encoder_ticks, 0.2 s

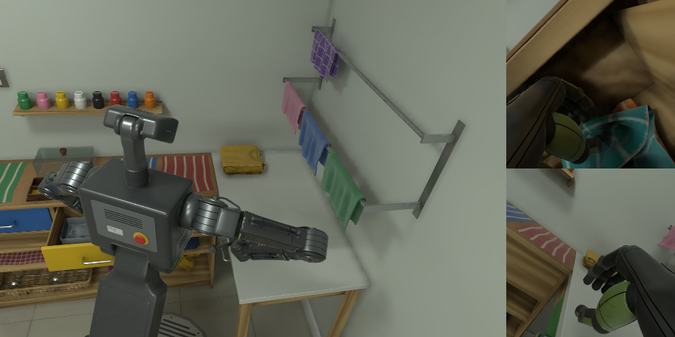R joints 50 78 -117 134 -75 -46 124, 317 -179 271, 53 33 -78, 66 42 62, 30, tips 15 25 124, 21 69 125, 4 69 125, -12 70 122, -28 71 109. L joints 30 51 -96 84 -32 -64 135, 410 367 36, 36 17 -92, -83 -38 -40, 26, tips 15 -27 124, 21 -68 125, 4 -68 125, -12 -68 121, -28 -70 109. Torso joints 471. Base. Camera -696 -493 1383, 78 17 -60, 29 -95 10
2621,2936,714,3573,1197,1521,3457,30,15,25,124,21,69,125,4,69,125,-12,70,122,-28,71,109,2384,2625,961,3007,1679,1315,3585,26,15,-27,124,21,-68,125,4,-68,125,-12,-68,121,-28,-70,109,471,0,0,2048

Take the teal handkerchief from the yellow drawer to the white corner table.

2621,2936,714,3573,1197,1521,3457,30,15,25,124,21,69,125,4,69,125,-12,69,122,-28,71,109,2383,2625,961,3007,1678,1314,3585,26,15,-27,124,21,-68,125,4,-68,125,-12,-67,121,-28,-68,109,471,0,0,2048
